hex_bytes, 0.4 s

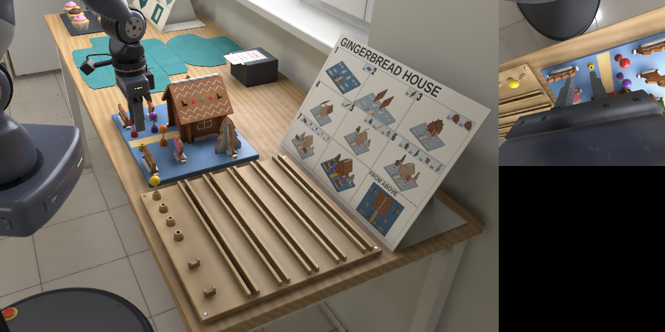R -247 527 944, 0 100 0, -44 0 90, 32. Base. Camera 620, 0 57 83, 100 -1 0

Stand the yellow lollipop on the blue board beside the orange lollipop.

86A3BB81580D809800B46800800800
